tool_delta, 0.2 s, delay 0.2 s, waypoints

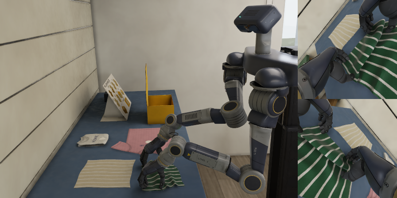R -12 712 1254, -2 100 0, -96 -2 -26, 46, tips 15 16 124, 21 77 125, 4 77 125, -12 77 122, -28 79 109. L -14 712 1086, -1 100 0, 93 1 -36, 50, tips 15 -12 124, 21 -77 125, 4 -77 125, -13 -78 121, -28 -80 109. Base. Camera 728, -1 29 96, 100 4 0

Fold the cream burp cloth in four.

R493488470498500500510t500495500i500505500m500505500r500505500l500506500 L504509470500500500509t500503501i500493500m500494500r500494500l500494500 B500500500
